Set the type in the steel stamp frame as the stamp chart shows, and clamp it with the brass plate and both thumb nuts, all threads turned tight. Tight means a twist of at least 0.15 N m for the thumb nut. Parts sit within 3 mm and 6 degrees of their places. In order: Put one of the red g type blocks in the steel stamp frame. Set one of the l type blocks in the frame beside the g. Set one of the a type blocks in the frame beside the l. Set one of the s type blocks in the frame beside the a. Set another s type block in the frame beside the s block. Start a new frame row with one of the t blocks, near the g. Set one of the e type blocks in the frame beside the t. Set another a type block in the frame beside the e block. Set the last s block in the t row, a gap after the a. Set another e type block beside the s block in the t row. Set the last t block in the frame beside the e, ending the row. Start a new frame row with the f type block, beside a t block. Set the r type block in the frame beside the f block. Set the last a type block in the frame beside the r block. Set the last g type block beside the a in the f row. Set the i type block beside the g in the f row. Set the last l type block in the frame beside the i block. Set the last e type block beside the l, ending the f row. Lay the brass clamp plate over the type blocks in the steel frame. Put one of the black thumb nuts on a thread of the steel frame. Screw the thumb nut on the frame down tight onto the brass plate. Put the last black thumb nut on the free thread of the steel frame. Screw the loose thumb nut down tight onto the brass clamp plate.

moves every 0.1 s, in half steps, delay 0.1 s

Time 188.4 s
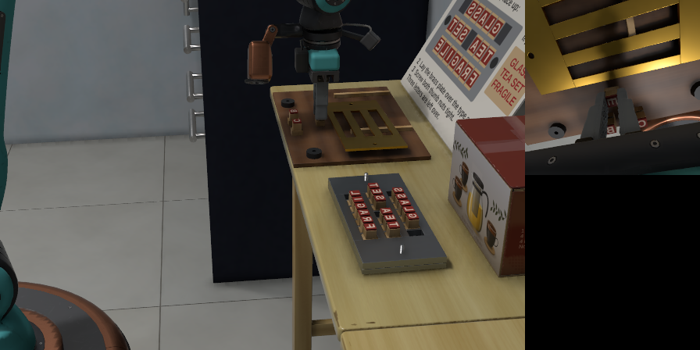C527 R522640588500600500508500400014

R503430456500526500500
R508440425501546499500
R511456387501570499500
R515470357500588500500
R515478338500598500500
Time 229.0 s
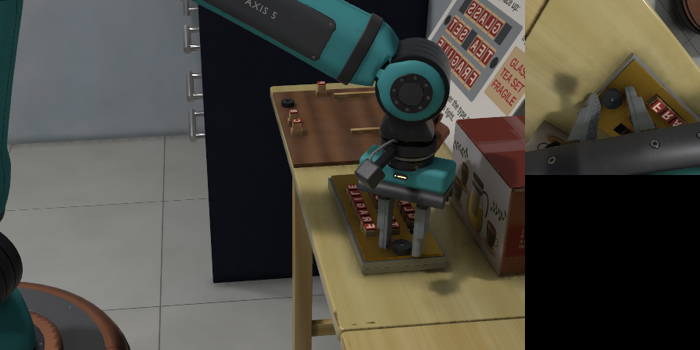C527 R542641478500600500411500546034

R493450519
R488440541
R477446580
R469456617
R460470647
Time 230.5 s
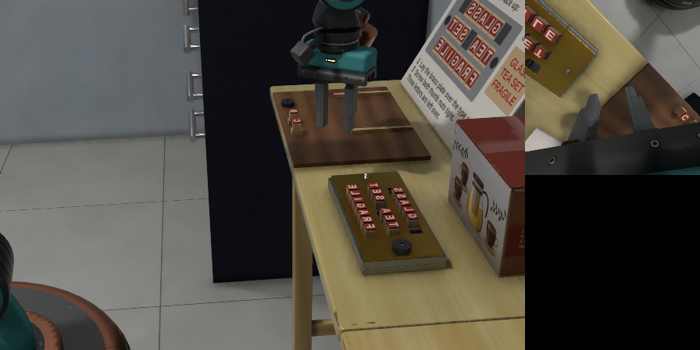C527 R524628548500600499411501546034

R452502667
R452504667
R452506667
R455508667
R455510664
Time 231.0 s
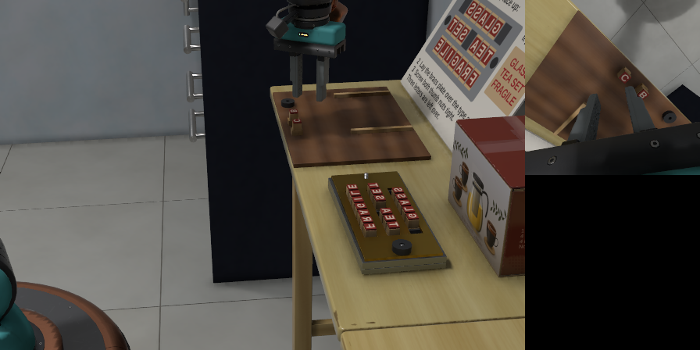C527 R515628582500600499411501546034

R459520648
R465532624
R477540586
R486540550
R493530521
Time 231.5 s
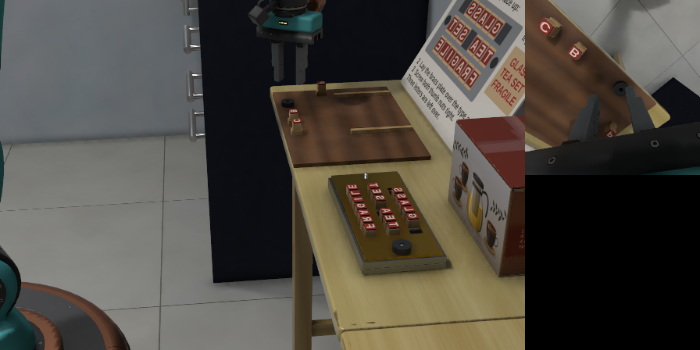C527 R508633610500600499411501546034

R496514507
hold
hold
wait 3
R498496496
hold
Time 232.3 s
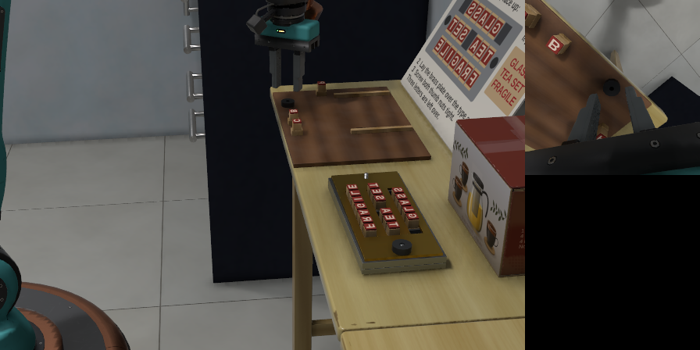C527 R507637613500600500411500546034

hold
hold
R499498499
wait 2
R499502499500506500500
R499508499500514500500
R499518499500524500500
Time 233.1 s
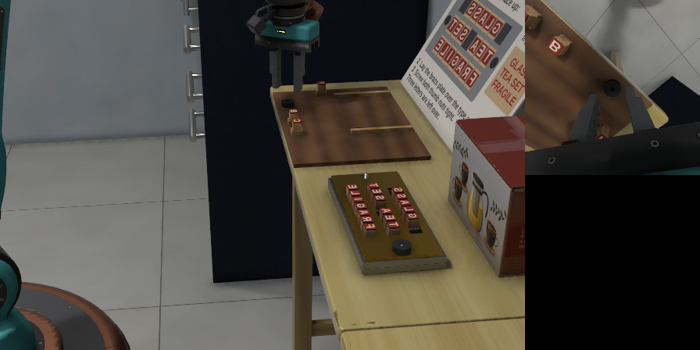C527 R507637612500600500412500547034

R500524500500532500500
R500526500500528500500
R499524499500522500500
R499522499
R497520497
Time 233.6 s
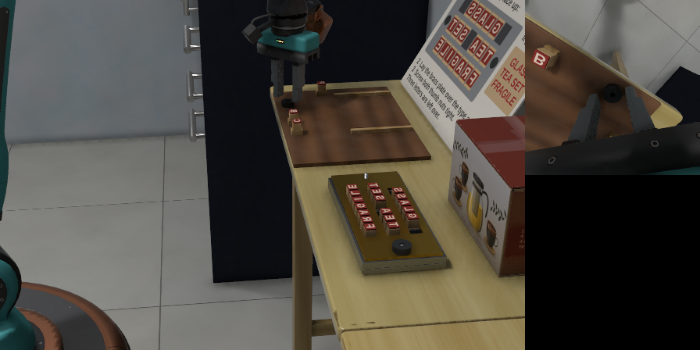C527 R507643612500600500421500562034

R499514499
hold
hold
R499498499501500499479
hold
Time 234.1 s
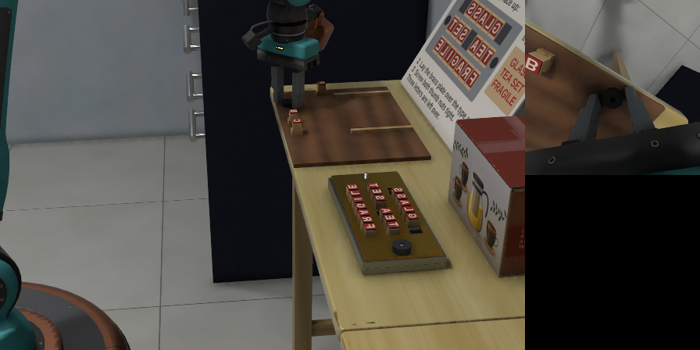C527 R507645612500600500422500563034

hold
hold
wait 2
R499482499
R499464499
R500438492
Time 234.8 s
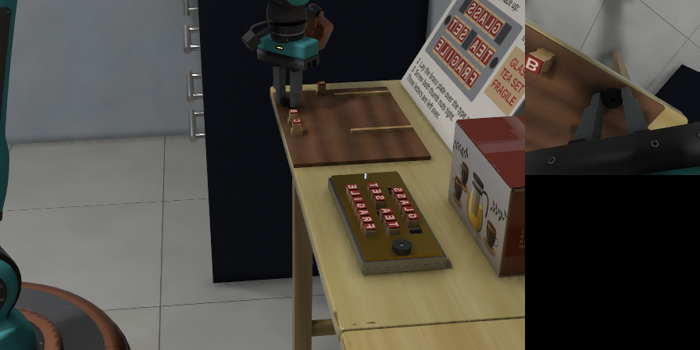C527 R507644612500600500422500563024

R504420479500498500500
R516420446500496500500
R529430412500494500500
R542444377500492500500
R547456357499492501500
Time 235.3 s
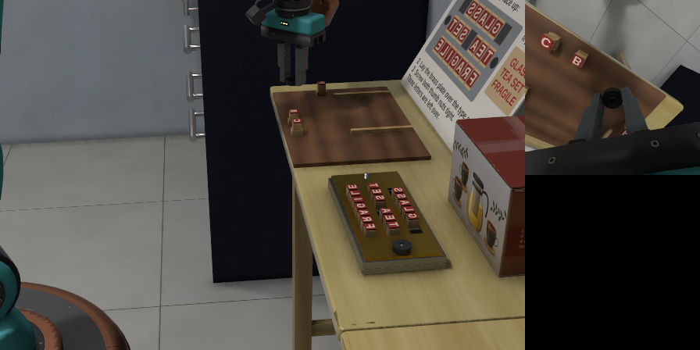C527 R510631603500600501421500561024

R552464346497490500500
R552470340499490499500
R554474339499490499500
R554478339499490499500
R554482339499490499500
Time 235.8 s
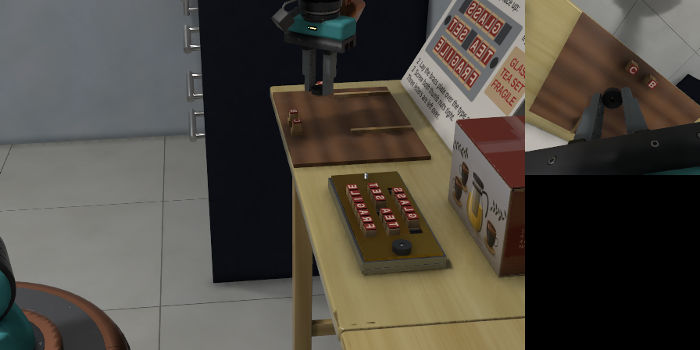C527 R521624573500600501417499556024

R554486339499488499500
R554492339497488500500
R552498343497490500500
R544512363497492500500
R534524392499494499500
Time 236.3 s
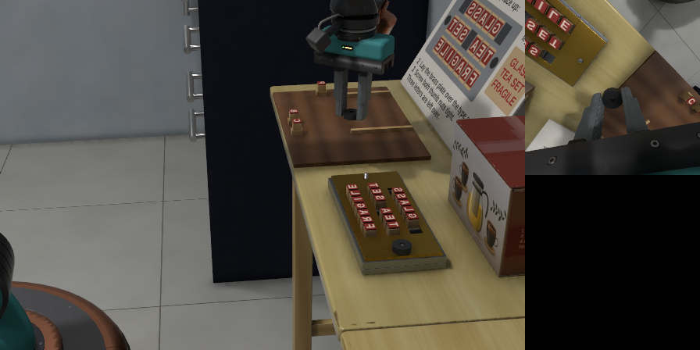C527 R532623541500600500413500549024

R522536430
R512540461500496500500
R504530484
R500516494
hold
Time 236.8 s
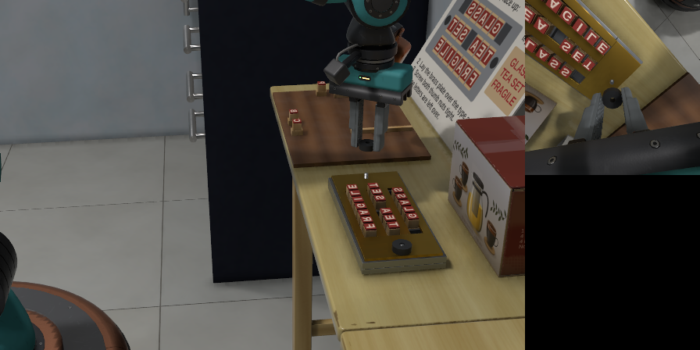C527 R536629530500600500411500547024

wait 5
R499498501
hold
hold
hold
R499506499
R499516499
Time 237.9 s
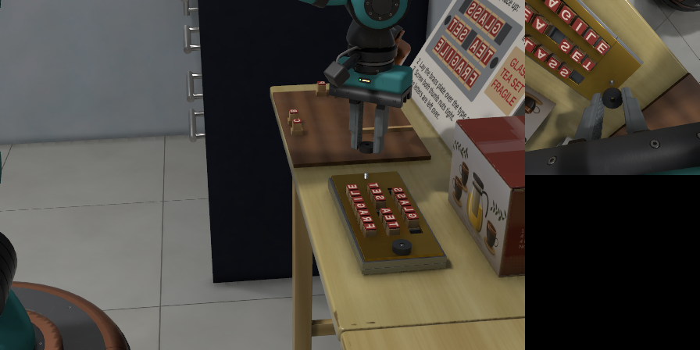C527 R536630530500600500411500546024

R497530497
R499538499
R497538500
R497534500
R497526500
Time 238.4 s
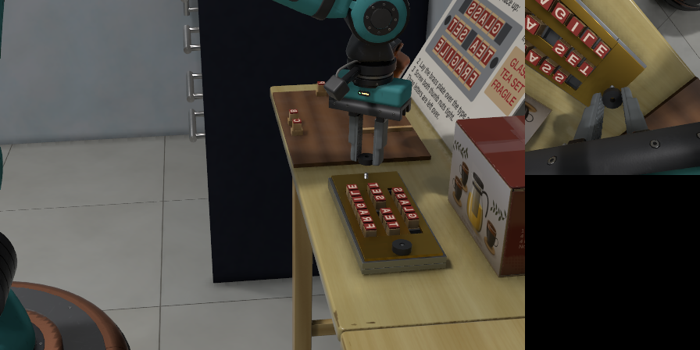C527 R536635530500600500411500546024

R499518499
R499514499
R499512499499502499500
R497508500500506500500
R497508500500512500500
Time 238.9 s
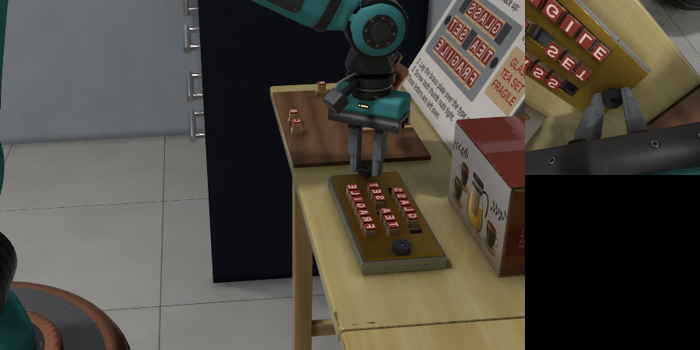C527 R536639530500600500412500547024

R499502501500524500500
R499500501500538500500
R499500501500546500500
R499500501501550499500
R499500501501548499500
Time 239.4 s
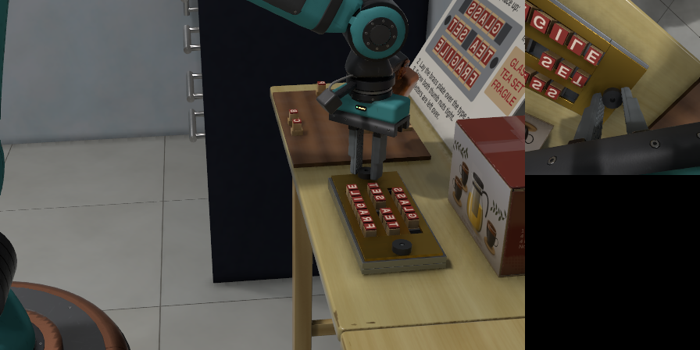C527 R536640529500600500421500562024

R499500501500544500500
R499500501500532500500
hold
hold
hold
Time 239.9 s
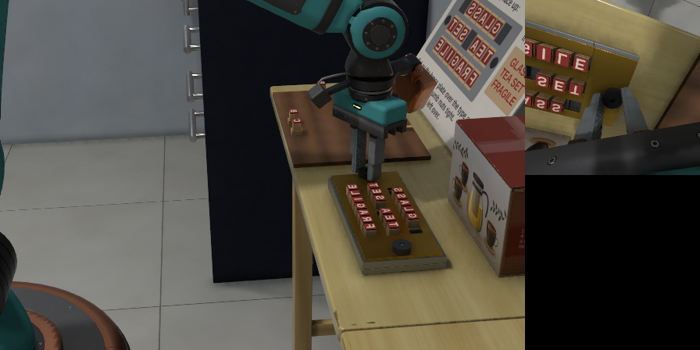C527 R536640529500600500440500580024

hold
R499500501501500499510
R499500501501500499505
hold
R497498500500500500500
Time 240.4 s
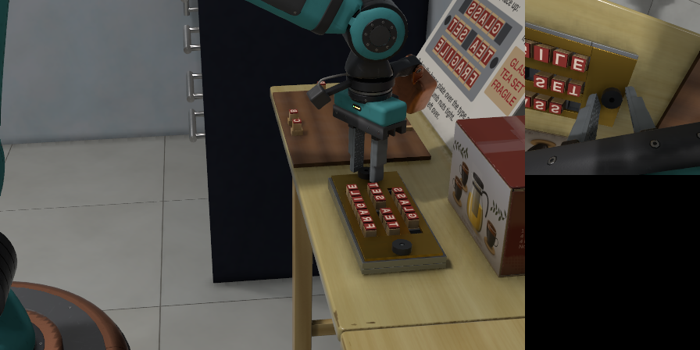C527 R536641530500600500441500581034

hold
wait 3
R499496499
R501496496
R504494496
R514494502
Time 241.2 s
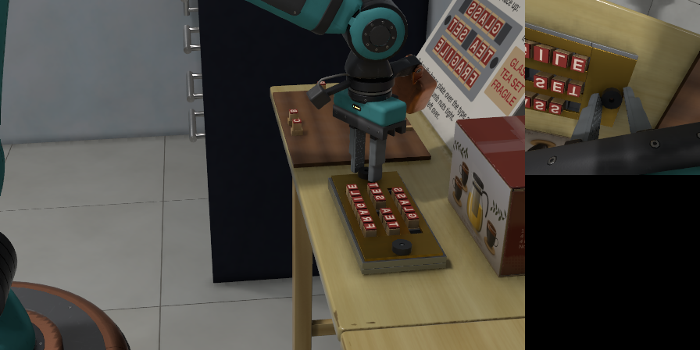C527 R536641530500600500441500581029

R522496512
R515496519
R503498517
R485498505
R471498489
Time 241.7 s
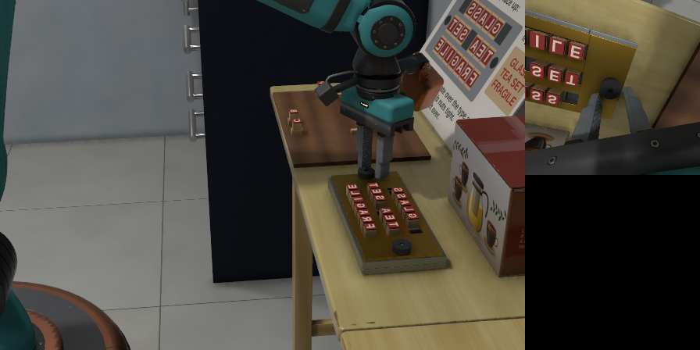C527 R539640532500600500441500581029

R464498480
R461496477
R472496477
R490496482
R510498495
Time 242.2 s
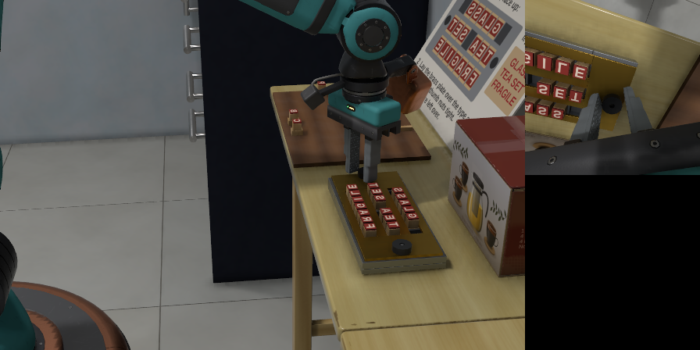C527 R534640528501600500441500581030

R524500509
R533500520
R533498523
R520498522
R505498518
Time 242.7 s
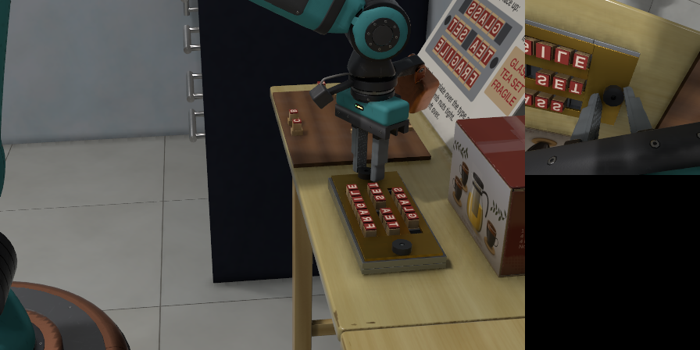C527 R538640530500600500441500581029

R485498505
R470498491
R464498480
R460498476
R472496477
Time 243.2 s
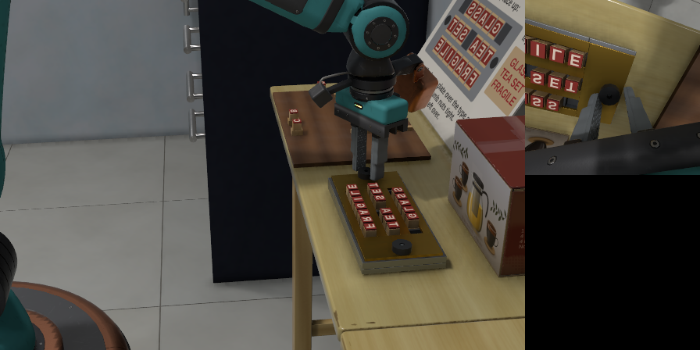C527 R536641530501600500441501581031

R490496482
R510498495
R524498509
R533500520
R533498523
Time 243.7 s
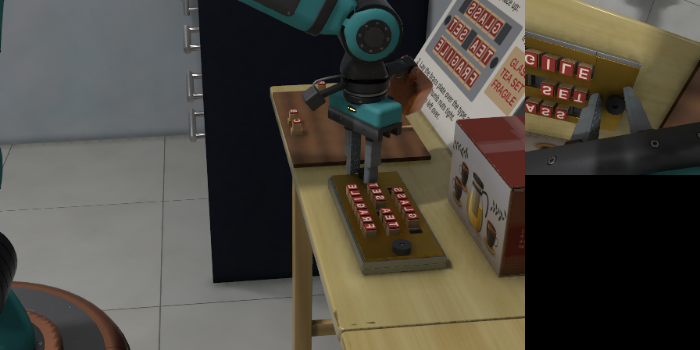C527 R535641528500600500441500581029

R520498522
R505498518
R485498505
R470498491
R463498478
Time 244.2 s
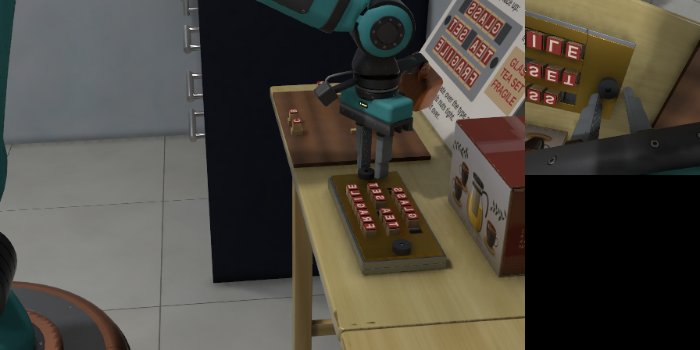C527 R538641532500600500441500581030

R460498476
R472498477
R490498482
R510498495
R524498509
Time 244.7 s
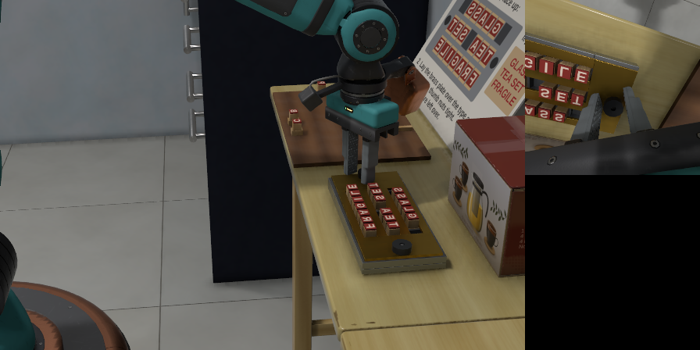C527 R533641528501600500441500581029

R533498520
R533498526
R522498523
R505498518
R485496505
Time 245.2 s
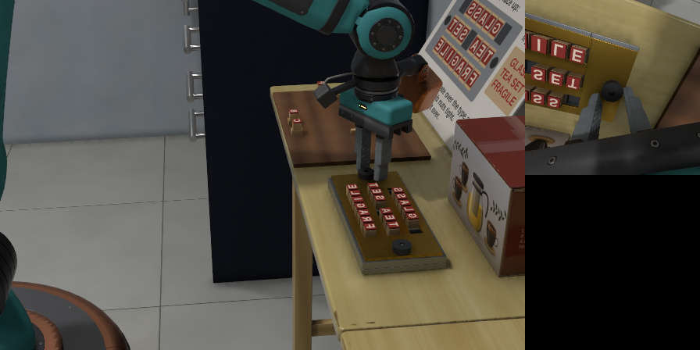C527 R539641531500600500441500581029

R471498489
R463498478
R460498476
R472498477
R490498482
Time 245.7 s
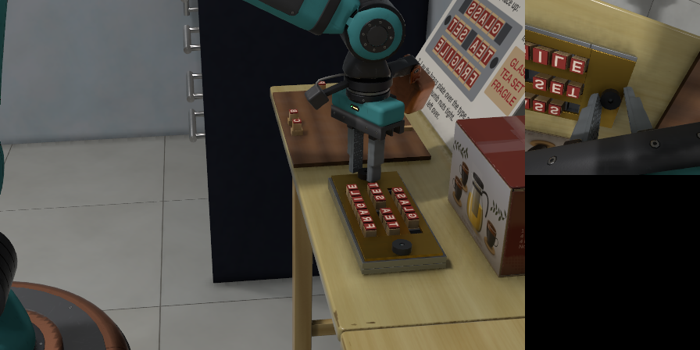C527 R535641529501600500441501581031

R510498495
R524498509
R532498519
R533498523
R519498524
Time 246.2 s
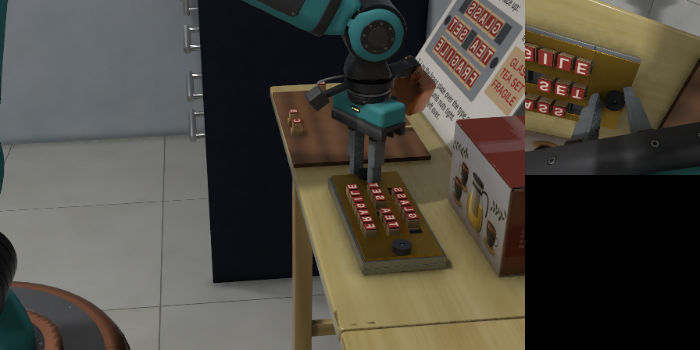C527 R536641529500600500441500581029

R505498518
R485498505
R473498491
R477498484
R485498486
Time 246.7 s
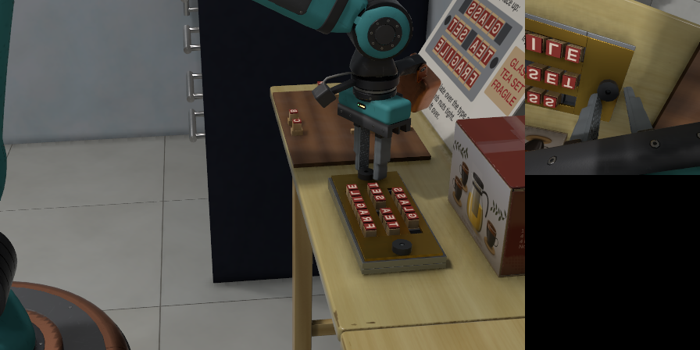C527 R538641531500600500441500581030

hold
hold
hold
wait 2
R501496496
R504496493
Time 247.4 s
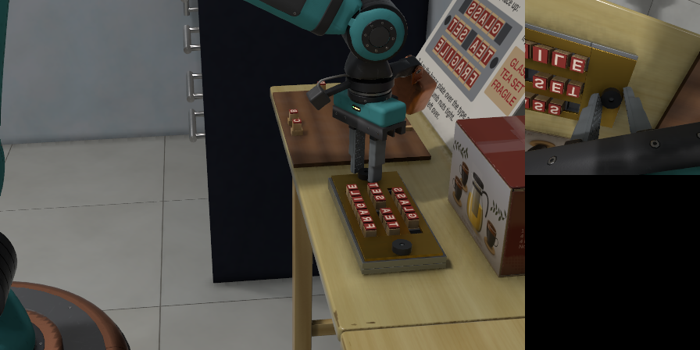C527 R536641530500600500441500581029

R514496500
R522496512
R517496519
R506496517
R486498503
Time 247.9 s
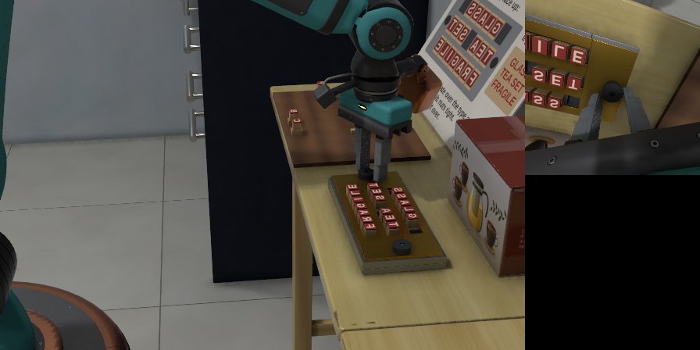C527 R539641531500600500441500581029

R471498489
R464498480
R463498476
R474498475
R491498480
